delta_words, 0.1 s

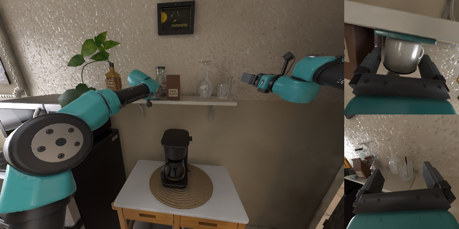R 392 -1 585, -30 -22 93, 95 0 30, 94. L -117 80 733, 19 35 92, -98 -1 21, 91. Camera 1546, 0 31 95, 100 0 0

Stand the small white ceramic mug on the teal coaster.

R right 0 L left 6 up 4 near 29 tipaway 0 open 3
